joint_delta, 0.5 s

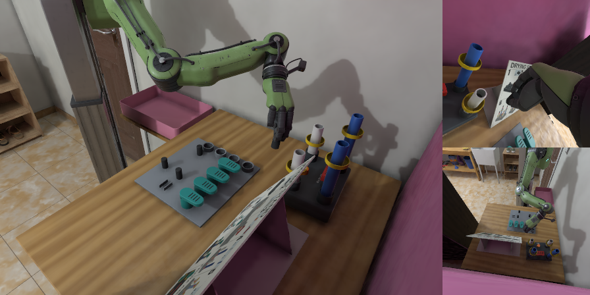R joints 19 53 81 -107 82, 403 -641 251, -12 -19 -97, -25 -95 21, 13, tips 15 33 124, 23 60 125, 6 61 125, -10 42 56. Torso joints 812. Base. Camera 85 -1156 662, 24 75 -61, 95 -30 0

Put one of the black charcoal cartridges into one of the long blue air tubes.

R703499311623282488t501518494i498491497m500490496r500500500 B500500500
